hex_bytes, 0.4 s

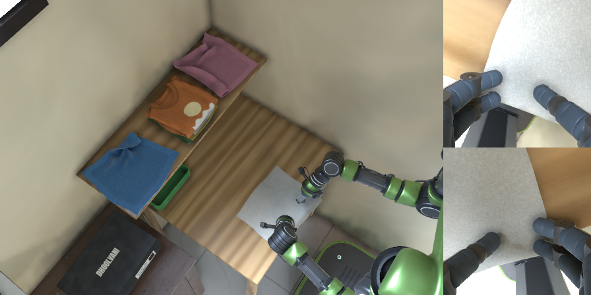R 269 1675 600, -1 100 0, 82 0 57, 30, tips 0 -25 146, 12 23 147, -12 23 146. L 157 1675 442, 0 100 0, 27 0 96, 30, tips 0 24 146, 12 -22 147, -12 -23 146. Base. Camera 2493, -4 90 44, 100 4 0

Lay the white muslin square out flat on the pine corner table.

800800800800800800C2B8008008008007ED7FE800800800800800800800800800C2F800800800800800800800800800800800800
